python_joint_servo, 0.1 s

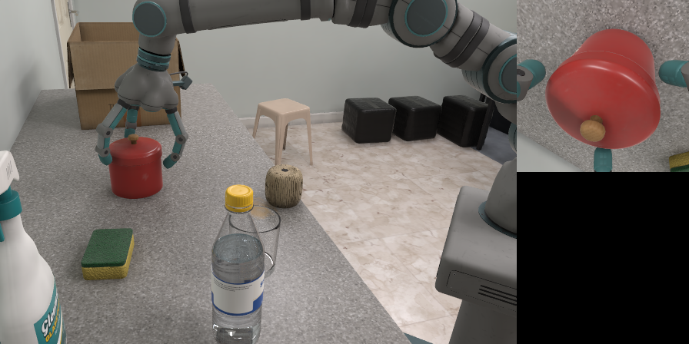R joints -28 46 5 47 -1 67 -115, 754 307 88, 24 10 -97, -78 61 -13, 120, tips 0 -71 179, 60 35 179, -60 35 179. Camera 152 920 448, 41 -80 -44, -88 -47 4
arm.servo_j([-0.488, 0.800, 0.096, 0.822, -0.021, 1.161, -2.000])
arm.gripper.move(0.120)
arm.move_thumb(0.000, -0.071, 0.179)
arm.move_index(0.060, 0.035, 0.179)
arm.move_middle(-0.060, 0.035, 0.179)

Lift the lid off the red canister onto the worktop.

arm.servo_j([-0.489, 0.860, 0.065, 0.757, -0.022, 1.232, -2.000])
arm.move_thumb(0.000, -0.070, 0.179)
arm.move_index(0.061, 0.035, 0.179)
arm.move_middle(-0.061, 0.036, 0.178)
